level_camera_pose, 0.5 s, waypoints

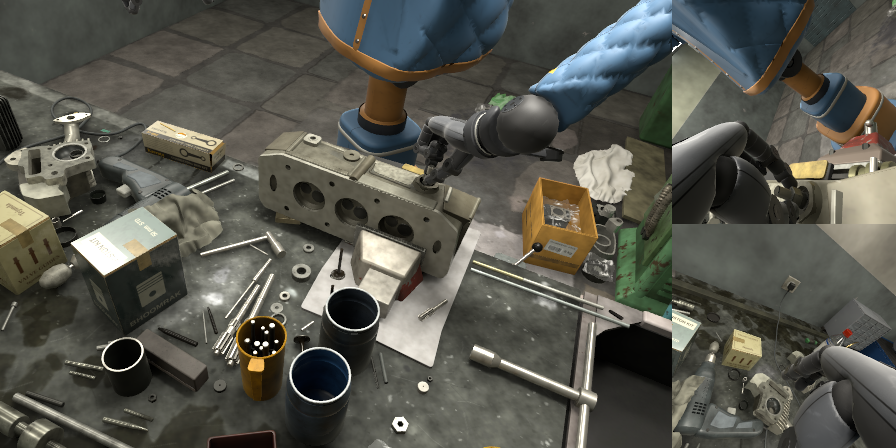R -236 281 801, 0 100 0, -87 0 -49, 96, tips 17 -13 122, 29 106 123, 6 107 125, -18 107 121. L 198 466 650, -30 95 9, 24 17 -96, 1, tips 15 -34 123, 25 -58 125, 6 -45 63, -14 -42 57. Camera 647, 6 68 73, 100 -9 0
R441570450500600500413500451096t500500500i500500500m500500500r500500500 L550617412470595509524517404001t500500500i500500500m500500500r500500500

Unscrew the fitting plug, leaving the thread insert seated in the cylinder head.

L550617412475595481591517463000t505483494i498519492r500499500
